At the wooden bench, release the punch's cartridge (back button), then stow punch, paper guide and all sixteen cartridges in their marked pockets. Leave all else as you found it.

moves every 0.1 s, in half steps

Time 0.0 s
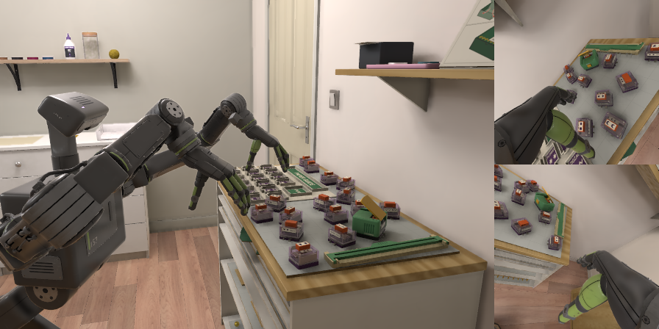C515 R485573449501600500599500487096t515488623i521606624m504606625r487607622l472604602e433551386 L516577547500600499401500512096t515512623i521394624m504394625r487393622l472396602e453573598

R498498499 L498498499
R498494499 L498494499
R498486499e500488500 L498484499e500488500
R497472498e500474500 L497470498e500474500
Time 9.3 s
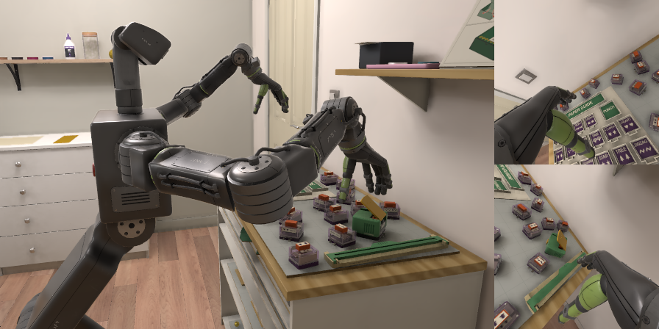C515 R567572467499600500579500561096t515488623i521606624m504606625r487607622l472604602e511545396 L523537603500600500405500469096t515512623i521394624m504394625r487393622l472396602e442533625

B540503558
B532502548
B524501536
B516500524
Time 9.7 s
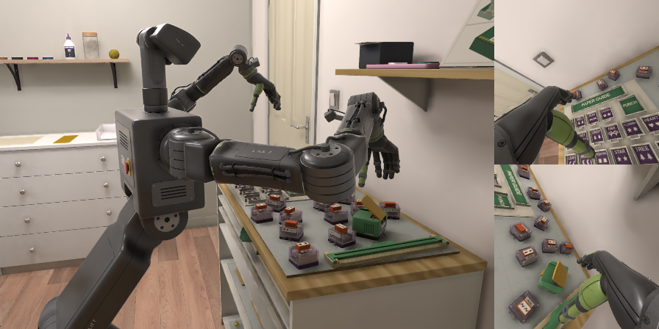C515 R586572500499600500568501574096t515488623i521606624m504606625r487607622l472604602e538545415 L518537626500600499412500453096t515512623i521394624m504394625r487393622l472396602e436532632

hold
hold
hold
hold
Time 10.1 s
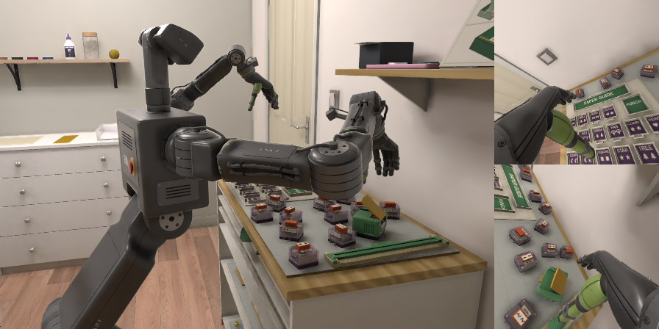C515 R586571502500600500566500575096t515488623i521606624m504606625r487607622l472604602e541545418 L517537627501600500412500452096t515512623i521394624m504394625r487393622l472396602e435532633

hold
hold
hold
hold
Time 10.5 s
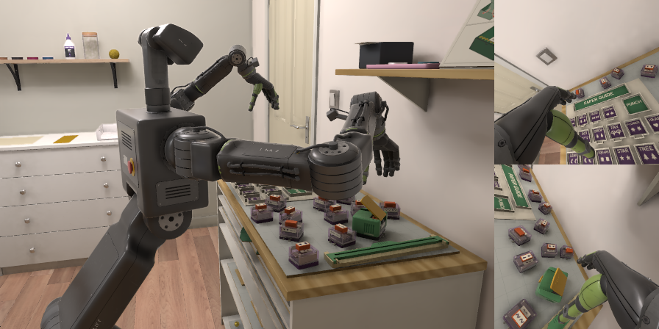C515 R587572503500600500566500575096t515488623i521606624m504606625r487607622l472604602e541545418 L518537628500600499412500452096t515512623i521394624m504394625r487393622l472396602e435532633

hold
hold
R501498510500494500500 L494498490501506498500
R506504522500490500500 L492500482502512497500
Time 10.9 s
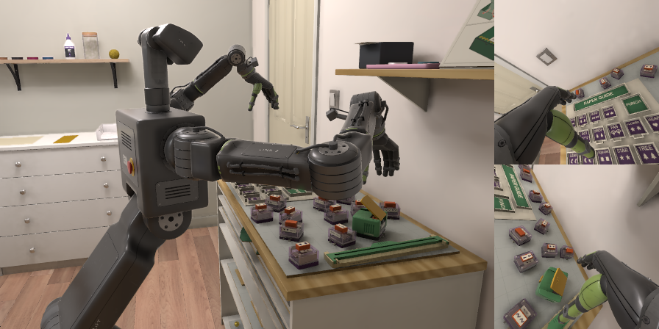C515 R587571503500600500566500575096t515488623i521606624m504606625r487607622l472604602e542545419 L517537628500600500412500452096t515512623i521394624m504394625r487393622l472396602e435533633

R507528525500482500500 L487500467504520493500
R505554519503480499500 L481498452504528489500
R500574512503484499500 L479498444502532488500
R500580504501490498500 L481498441502534488500
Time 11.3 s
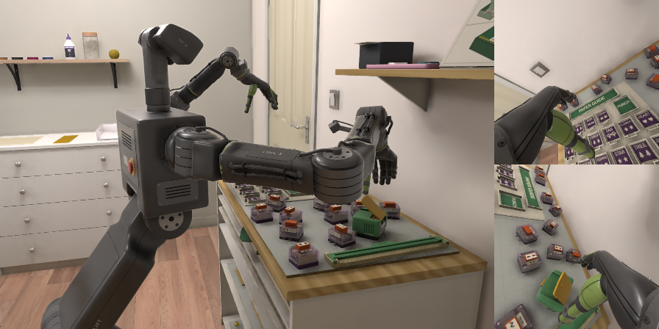C515 R589582508500600501555499583096t515488623i521606624m504606625r487607622l472604602e543550421 L514537618508600502405508470096t515512623i521394624m504394625r487393622l472396602e430535634

R499566502 L484498440502536488500
R498540499 L485498441501536487500
R498516499500500500500 L488498440501534487500
R498504499 L492498438499534486500
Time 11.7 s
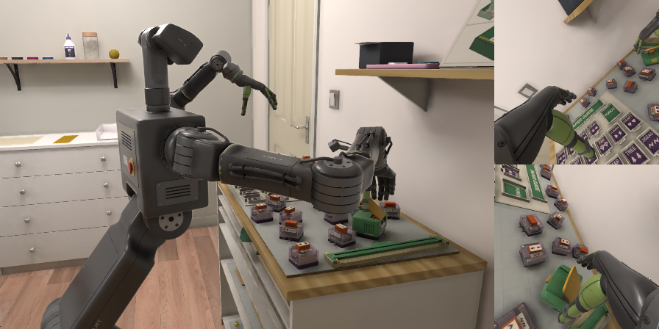C515 R589592508500600501554499584096t515488623i521606624m504606625r487607622l472604602e542553420 L512537607517599501402517493096t515512623i521394624m504394625r487393622l472396602e425538635

L496498435499534486500
L498500435497536485500
L505500431496536486500e504508500
L510500430495534488500
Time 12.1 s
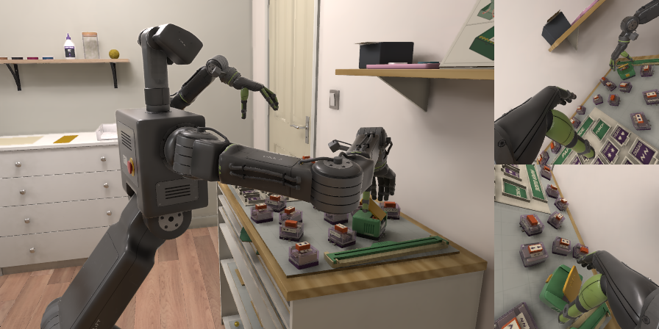C515 R589592508500600501554499584096t515488623i521606624m504606625r487607622l472604602e542553420 L513537591528596494407529521096t515512623i521394624m504394625r487393622l472396602e425541635

L516498428495534488500
L523498423494536487500
L534498420494534487500
L543500416494534487500
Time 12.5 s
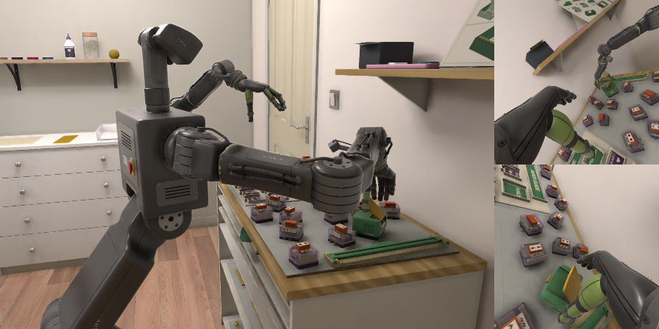C515 R589592508500600501554499584096t515488623i521606624m504606625r487607622l472604602e542553420 L517537577533593484416537541096t515512623i521394624m504394625r487393622l472396602e434544634

L555502416493532489500
L563502418493528489500
L567510423493522492500e584514470
L569522429495520493500e580518465
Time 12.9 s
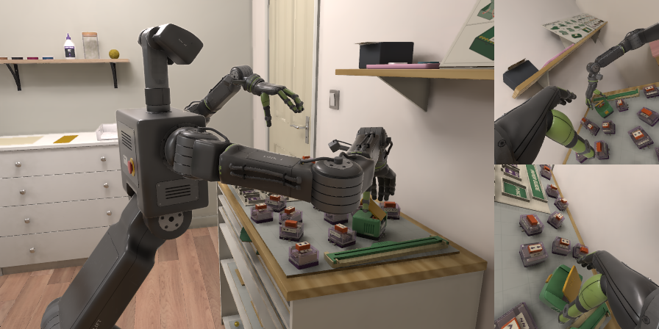C515 R589592508500600501554500584096t515488623i521606624m504606625r487607622l472604602e542553420 L530538559535589472430545556096t515512623i521394624m504394625r487393622l472396602e453547629

L570538439497516494500e572524463
L566554445496512495500
L558568455496508495500
L548584465
